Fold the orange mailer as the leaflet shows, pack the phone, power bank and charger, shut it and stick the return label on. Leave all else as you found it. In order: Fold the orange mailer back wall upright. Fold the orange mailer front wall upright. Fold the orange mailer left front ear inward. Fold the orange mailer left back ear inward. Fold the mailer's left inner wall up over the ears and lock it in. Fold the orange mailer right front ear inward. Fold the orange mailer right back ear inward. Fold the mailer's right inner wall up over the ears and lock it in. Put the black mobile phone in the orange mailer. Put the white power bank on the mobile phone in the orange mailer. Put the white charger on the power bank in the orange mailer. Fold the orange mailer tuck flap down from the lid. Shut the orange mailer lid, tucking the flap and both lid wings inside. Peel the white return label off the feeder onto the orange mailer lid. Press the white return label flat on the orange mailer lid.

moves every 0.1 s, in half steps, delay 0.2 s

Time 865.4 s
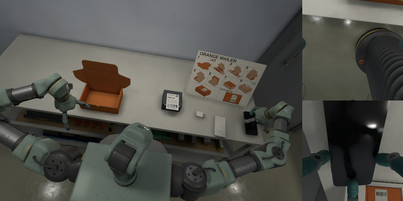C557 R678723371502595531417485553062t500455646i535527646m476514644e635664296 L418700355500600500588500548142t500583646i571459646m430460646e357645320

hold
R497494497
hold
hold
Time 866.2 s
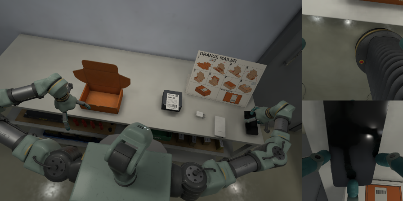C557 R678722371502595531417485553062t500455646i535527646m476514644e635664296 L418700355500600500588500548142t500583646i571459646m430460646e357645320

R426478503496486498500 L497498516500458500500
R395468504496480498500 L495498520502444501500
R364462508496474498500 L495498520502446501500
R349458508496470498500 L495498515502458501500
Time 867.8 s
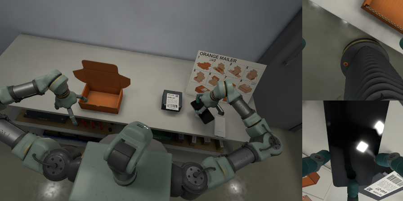C557 R588705378488597520401490493062t500455646i535527646m476514644e632660305 L418700360500600500562500579142t500583646i571459646m430460646e358644322

R339478514498466504500
R338482513498466504500
R339486514501464503500
R340488512501464503500
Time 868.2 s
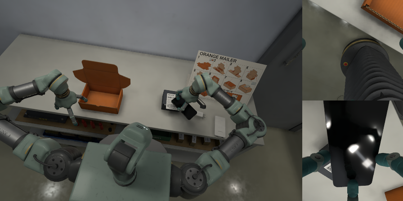C557 R559702381483597516405488472062t500455646i535527646m476514644e622659323 L418700360500600500562500579142t500583646i571459646m430460646e358645322

R340488512503464503500
R339490510502464505500
R339492510502464505500
R340494508502464505500
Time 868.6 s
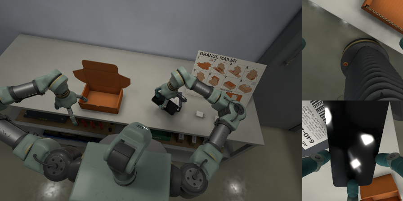C557 R531700384479597512413487452062t500455646i535527646m476514644e605659341 L417701360500600500562500579142t500583646i571459646m430460646e358645322

R338496507504464506500
R342496504504464506500
R351498504504466506500
R367498502504468506500
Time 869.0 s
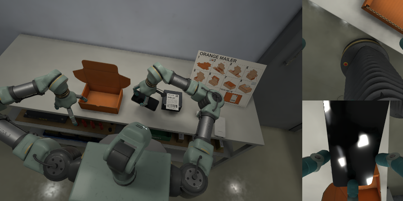C557 R502700385474596508426485434062t500455646i535527646m476514644e584659354 L417701360501600500562500579142t500583646i571459646m430460646e358645322

R398498501505476504500
R432498499503484503500
R468496498
hold
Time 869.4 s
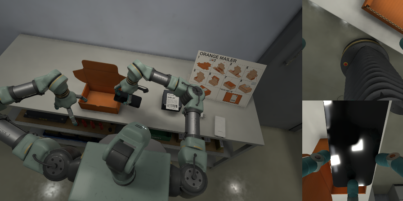C557 R479700386470595504440485422062t500455646i535527646m476514644e563658360 L417701360501600500562500579142t500583646i571459646m430460646e358645322

R499496497
R502496496502500501500
hold
hold
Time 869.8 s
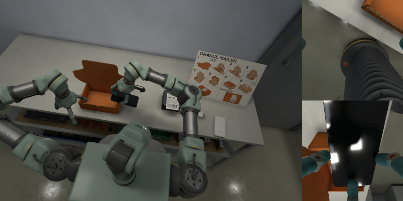C557 R476700386469595504441485420062t500455646i535527646m476514644e559658361 L417700360501600500562500578142t500583646i571459646m430460646e358645323

R503496499i490487497
hold
L503496497
L506496496
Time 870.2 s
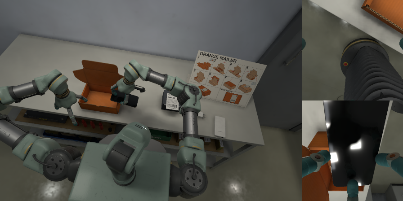C557 R476700386469595505442485420062t500455646i535527646m476514644e560658361 L417701360501600500562499579142t500583646i571459646m430460646e358645322

hold
hold
hold
hold
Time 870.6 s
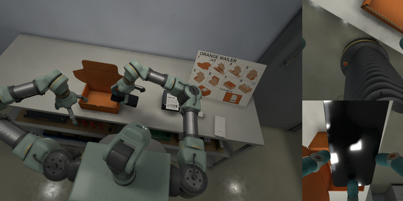C557 R476700386469595505442485420062t500455646i535527646m476514644e560658361 L418700360501600500562500579142t500583646i571459646m430460646e358645323

B500507500
B500521500
B500536500
B501546500
B501549500
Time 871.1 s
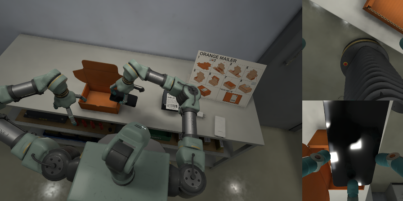C557 R473700387468595505442484420062t500455646i535527646m476514644e556658361 L415700360500600500562500578142t500583646i571459646m430460646e355645323

L496498498500500500500 B501545500
B500534499
B500518500
hold
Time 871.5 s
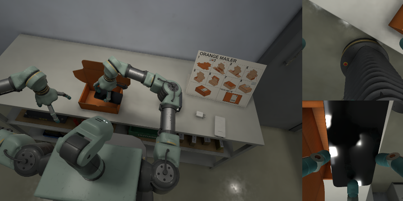C557 R451700390470595505442485420062t500455646i535527646m476514644e538658364 L393701363501600500562499579142t500583646i571459646m430460646e336645326

hold
L505496498
hold
hold
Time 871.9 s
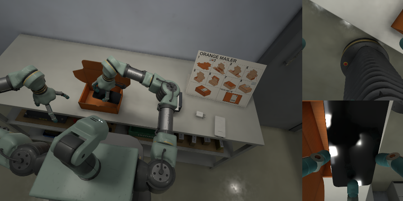C557 R452700390469595505441485420062t500455646i535527646m476514644e535659364 L393700363500600500562500578142t500583646i571459646m430460646e333645327

hold
hold
hold
hold
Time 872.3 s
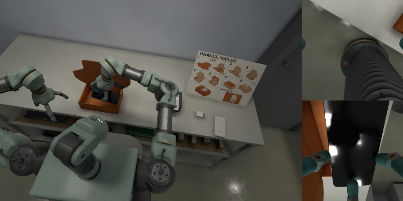C557 R450700390469595505442485420062t500455646i535527646m476514644e533658365 L391701363501600500562500579142t500583646i571459646m430460646e332645326

hold
hold
R489504504 L497498497
R477516511 L496500494500498500500
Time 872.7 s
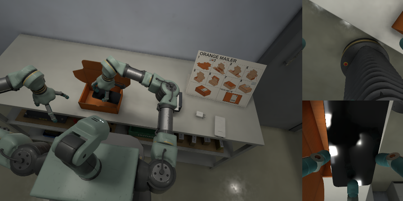C557 R451700390469595505442485420062t500455646i535527646m476514644e534658364 L392700363500600500562500578142t500583646i571459646m430460646e332645327

R459540523 L496500494
R446560530
R453580531500498500500
R470590528
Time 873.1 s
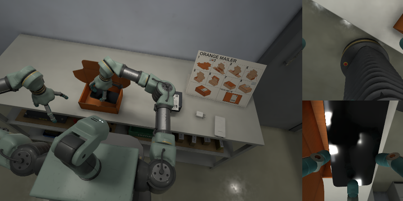C557 R446704393469595505442485420062t500455646i535527646m476514644e530660365 L391701363500600500561500579142t500583646i571459646m430460646e332645326

R489592519
R499584513
R502566505
R503548503
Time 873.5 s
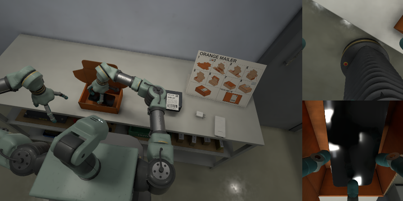C557 R440720398469595504442485420062t500455646i535527646m476514644e522669364 L391701363500600500561500579142t500583646i571459646m430460646e332646326

R502534501
R503526499
R503516497
hold
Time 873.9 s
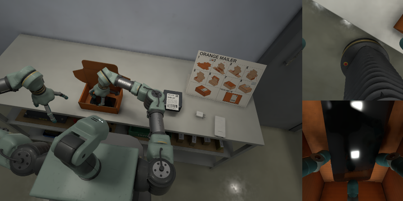C557 R440730399469595504442485420062t500455646i535527646m476514644e521675363 L391701363500600500561500579142t500583646i571459646m430460646e332646326

R502506496
hold
hold
R501496498500500500500
hold
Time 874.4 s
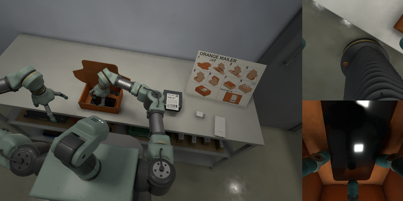C557 R440731399469595503443484420062t500455646i534527646m476514644e521676363 L391701363500600500561500579142t500583646i571459646m430460646e332646326

hold
Ri492485498
hold
R502496496500500500500
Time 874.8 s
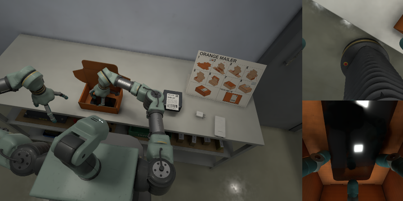C557 R440731399469595503443484420062t500455646i535527646m476514644e520676363 L391701363500600500561500579142t500583646i571459646m430460646e332646326

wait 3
Rt500508499i491491498
Rt500503500i497496500
Rt500499500i501500500m499500500
Rt500498500i502501500m498501500
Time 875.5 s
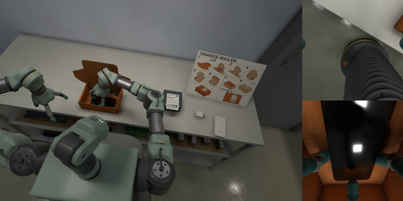C557 R440730398469595503443484420062t500455646i535527646m476514644e520676363 L391701363500600500561500579142t500583646i571459646m430460646e332646326

Rt500497500i503502500m497502500
Rt500496500i505502500m496503500
Ri504499500m488507502
Rt500501500i503497500m486507502
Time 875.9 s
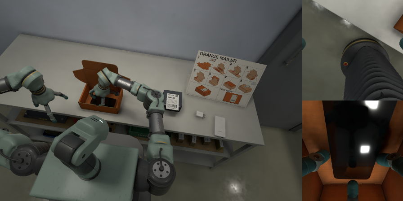C557 R440730398469595503443484420065t500453646i536528646m475515644e520676363 L391701363500600500561500579142t500583646i571459646m430460646e332646326

Ri502497500m489506502
Ri501497500m493503501
Rt500499500i502498500m496502500
R502486496503502499500i503498500
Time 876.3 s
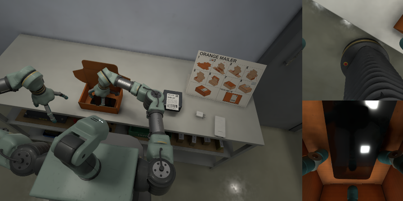C557 R440730398469595503443484420078t500452646i540526646m462522646e520676363 L391701363500600500561500579142t500583646i571459646m430460646e332646326

R503468495t500497500i504499500m497502500
R502428492t500497500i504501500m497502500
R501396487m497502500
R501392489t500498500i502502500m497502500
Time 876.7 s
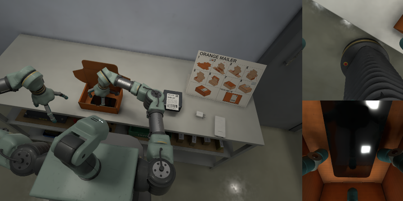C557 R440729398470595504442485420082t500451646i543524646m458524646e521675363 L391701363500600500561500579142t500583646i571459646m430460646e332646326

R501416487t500498500 L502496496
R515452487500496500500
R531476481500490500500
R567488469501482498500
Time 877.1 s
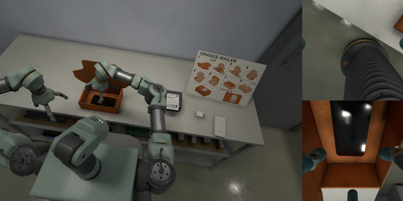C557 R440712397470595504442485420089t500448646i546526646m455526646e522664365 L391701363500600500561500579142t500583646i571459646m430460646e332646326

R600492456502472496500t500499500i501501500
R632490444503466495500
R647492438502460492500m499501500
R655492437502458492500
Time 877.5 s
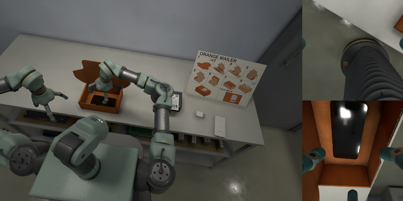C557 R449709393471596502449486415090t500447646i546526646m454526646e532662365 L391701363500600500561500579142t500583646i571459646m430460646e332645326

R658494439499458493500t500499500
R658496443498458495500
R661496447498460495500i501501500m499500500
R662498449500460496500
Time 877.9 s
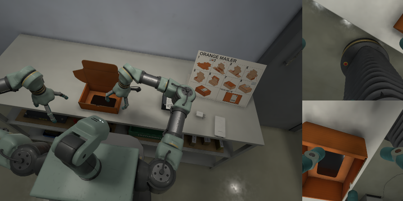C557 R476708382475597497471489405092t500446646i547527646m453527646e556659359 L391701363500600500561500579142t500583646i571459646m430460646e332646325

R663500452499460497500t500499500
R661500455499460497500m499501500
R662502458497460497500i501500500
R663504461497462497500
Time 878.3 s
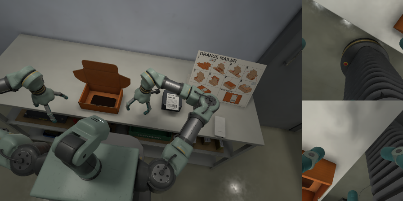C557 R504708373478597491494490401093t500445647i547527646m453527646e579656345 L391701363500600500561500579142t500583646i571459646m430460646e332646325

R664506465496462498500t500499500i501501500
R663510467496462498500m499500500
R664510470497462501500i501501500
R666512471497464501500
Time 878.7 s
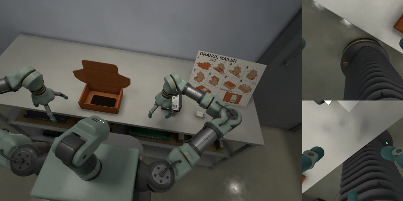C557 R533709366482597485517488402094t500445647i548528646m452528646e595653328 L391701363500600500561500579142t500583646i571459646m430460646e332646325

R666514473497464501500t500499500m499501500
R665516477498464499500
R664518479498464499500i501500500m499501500
R663520480496466500500
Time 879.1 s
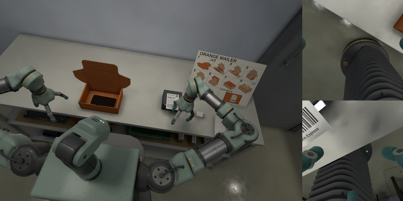C557 R562712361485597480538487408096t500444647i549528646m452528646e605651311 L391701363500600500561500579142t500583646i571459646m430460646e332646325

R663522480496468500500t500499500
R662524482495468502500m499500500
R661524484497468501500
R655524488497470501500
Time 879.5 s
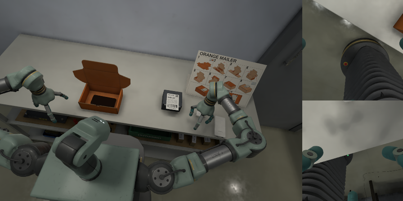C557 R591716358489596475556485418097t500443647i549528646m451529646e608650303 L391701363500600500561500579142t500583646i571459646m430460646e332646325

R644524489497472501500i501501500
R612520492497478501500m499501500
R578512494498484499500
R538506498
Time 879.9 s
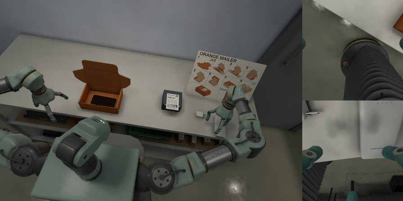C557 R619720355491595471569485430098t500442647i549528646m450528646e608651305 L392700363500600500561500579142t500583646i571459646m430460646e332646325

hold
R500498500
hold
hold
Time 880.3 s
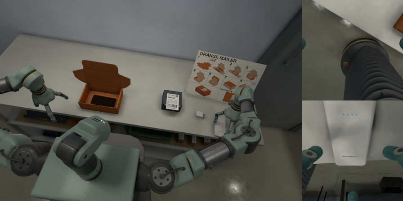C557 R629722355493595470574485435099t500442647i550529646m450529646e606652308 L392701363500600500561500579142t500583646i571459646m430460646e332646325

R498508499
R498520499
R497534497
R496540498500502500500
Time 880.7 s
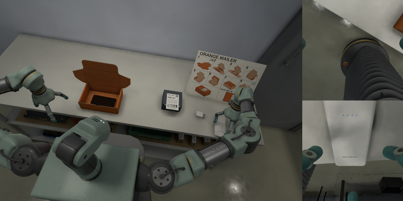C557 R629723355494595470574484435099t500442647i550529646m450529646e606652309 L392700363500600500561500579142t500583646i571459646m430460646e332646325

R497538497
R499532497
R499520497
hold
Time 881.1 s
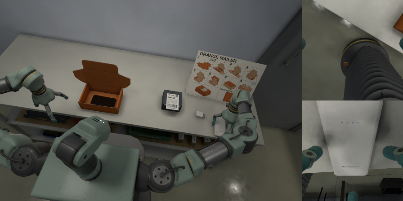C557 R629730355493595470574484434099t500442647i550529646m450529646e606656310 L392700363500600500561500579142t500583646i571459646m430460646e332646325

Rt500504500i496497500m504498500
Rt500512500i489493500m511494500
hold
Ri490493500m510494500
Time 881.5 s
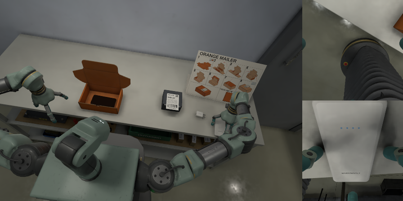C557 R629732355493595470573484434098t500443646i549530646m450529646e606657310 L391701363500600500561500579142t500583646i571459646m430460646e332646325

Rt500498500i490493500m510494500
Ri501500500m510494500
Rt500502500i499498500m501499500
Rt500509500i494496499m504498499
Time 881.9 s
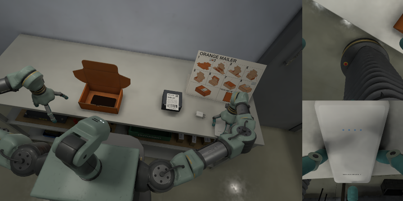C557 R629732355493595470574485434074t500452646i538523646m463522647e606657310 L391701363500600500561500579142t500583646i571459646m430460646e332646325

Rt500513498i488492497m508495497
Rt500513498i486490497m510494497
R500496496t500514498i485488496m510494497
R500488496t500514498i486486496
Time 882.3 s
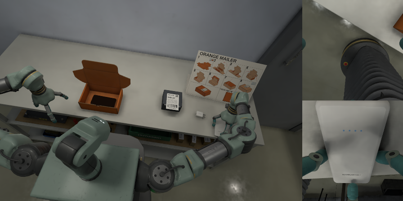C557 R629732355493595470574485434068t500454646i537524646m470518646e606657310 L391701363500600500561500579142t500583646i571459646m430460646e332646325

R500476496i487485496
R498460499i488484496
R498450499
R498448499i488483496
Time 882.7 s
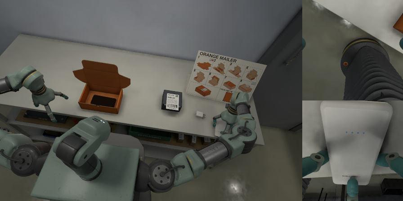C557 R629731355493595470573484434059t500455646i535526646m479512643e606656310 L392700363500600500561500579142t500583646i571459646m430460646e332646325

R496456498
R496472498i489482496
hold
hold
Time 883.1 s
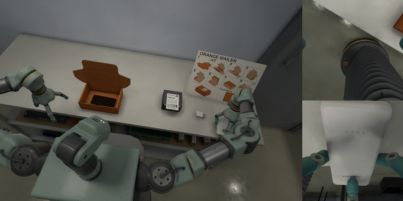C557 R629724355493595470573484434058t500455646i535525646m479512643e606653309 L392700363500600500561500579142t500583646i571459646m430460646e332646325

hold
R484490501502502501500
R464484506502506501500
R428472513503510499500
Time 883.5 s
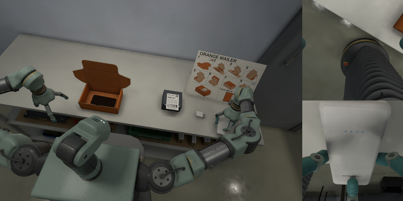C557 R629722355493595470573484434059t500455646i535525646m479512643e606652308 L392700363500600500561500579142t500583646i571459646m430460646e332646325

R396464520503514497500i489482496
R369458526503518497500
R358456527503520497500
R354456530503520499500
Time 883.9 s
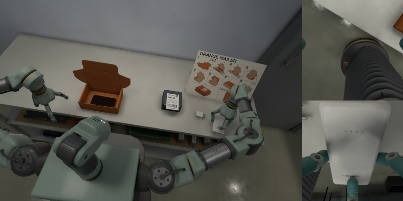C557 R619719357492595471570485430059t500455646i535524646m479512643e607650306 L392700363500600500561500579142t500583646i571459646m430460646e332646325

R354458530503522499500
R352460529503524499500
R352462529503524499500
R352464529503526499500
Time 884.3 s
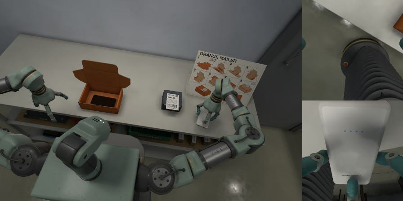C557 R594712362491596474561485422059t500455646i536524646m479512643e606649308 L391700363500600500561500579142t500583646i571459646m430460646e332646325

R352464529503526499500i489482496
R352468529503528499500
R352470531504528500500
R352474531504530500500
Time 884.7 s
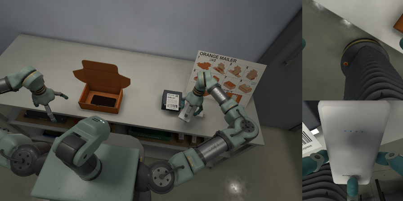C557 R568707368488597477548485414059t500455646i536524646m479512643e602648316 L391701363500600500561500579142t500583646i571459646m430460646e332646325

R352474531504530500500e440502582
R352478531503532499500e433502584
R352480531502532501500
R351484528502534501500
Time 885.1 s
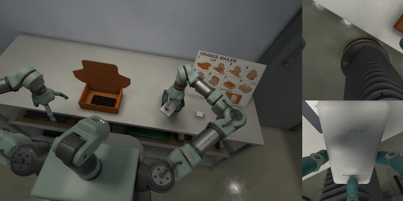C557 R542702374485597481533487406059t500455646i537524647m479512643e594649329 L391701363500600500561500579142t500583646i571459646m430460646e332646325

R350486530504536502500
R352488531504538502500
R352492531503538503500
R352496529501538503500
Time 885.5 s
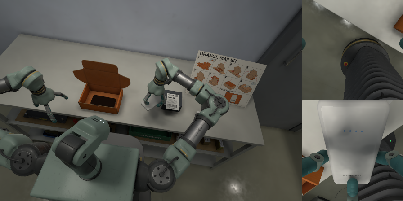C557 R515700379482597486514488402059t500455646i537524647m479512643e580650344 L391701363500600500561500579142t500583646i571459646m430460646e332646325

R352500529501540503500
R352504529500542504500
R352510529502544505500
R353516527501546507500
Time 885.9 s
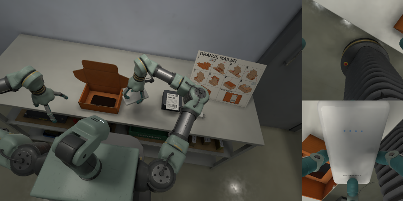C557 R489699385478597491491489401059t500455646i537523647m479512643e562653356 L391701363500600500561500579142t500583646i571459646m430460646e332646325

R356520526501548507500
R360526526498550508500
R369532526498548508500
R396550525499538506500
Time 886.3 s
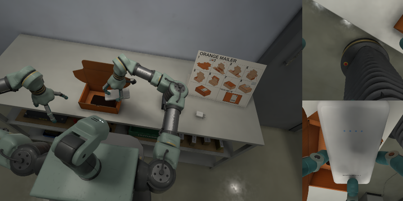C557 R462703391474596497465488407059t500455646i537523647m479512643e541657363 L391701363500600500561500579142t500583646i571459646m430460646e332646325

R430568523500526504500
R467582520501514503500e459568492
R491586516e478570490
R503572508e491554491
